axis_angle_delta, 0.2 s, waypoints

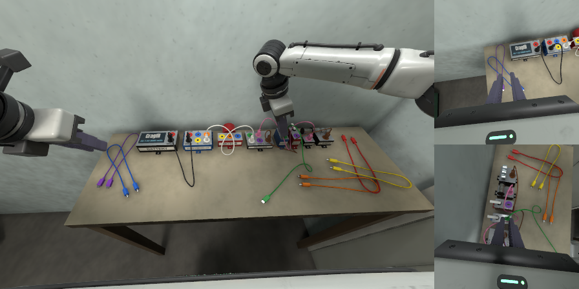R 527 -247 953, 0 -41 -91, -100 0 0, 12. L 411 291 1036, 46 0 -89, 0 -100 -1, 21. Base. Head -2 50. Camera 147 -3 1339, 65 -3 -76, -4 -100 0

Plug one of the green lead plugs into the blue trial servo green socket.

right position: 0.0 -0.1 -0.6; rotation: -0.98 -0.22 0.03 1.5; gripper: 0.0
left position: 0.0 -0.1 0.0; rotation: 0.11 -0.64 0.76 0.4
base: 0.0 0.0 0.0
